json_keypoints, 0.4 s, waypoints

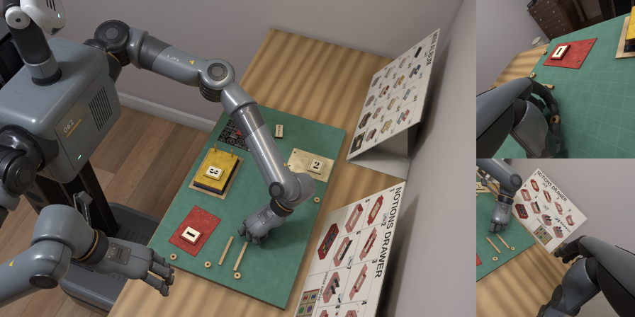R 439 -302 305, -1 1 -100, 97 25 0, 96, tips 17 -13 122, 29 106 123, 6 107 125, -18 107 121. L 587 7 16, 0 0 -100, 63 78 0, 3, tips 17 -32 107, 25 -59 108, 6 -44 70, -13 -40 61. Base. Camera 760 -568 1205, -22 55 -81, 93 38 0
{"right": {"points": [439.6, -302.5, 424.9, 382.8, -316.6, 305.2, 495.0, -287.1, 304.7], "thumb": [16.9, -12.7, 121.9], "index": [29.1, 106.0, 123.5], "middle": [5.6, 107.0, 124.6], "ring": [-18.0, 106.8, 121.1]}, "left": {"points": [587.1, 6.6, 136.5, 594.5, 16.2, 16.5, 579.8, -1.9, 16.5], "thumb": [16.9, -31.6, 106.6], "index": [25.0, -58.8, 108.4], "middle": [5.6, -44.2, 70.0], "ring": [-13.2, -40.2, 61.4]}, "base": [0.0, 0.0, 0.000]}

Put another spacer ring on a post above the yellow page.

{"right": {"points": [440.0, -302.1, 424.8, 383.2, -316.3, 305.1, 495.4, -286.8, 304.5], "thumb": [16.8, -12.7, 121.9]}, "left": {"points": [585.6, 9.4, 151.6, 592.0, 17.8, 31.7, 579.4, 2.2, 31.6], "thumb": [17.6, -35.0, 105.8], "index": [25.0, -54.8, 106.4], "middle": [5.6, -44.2, 66.1], "ring": [-13.2, -40.7, 58.4]}}
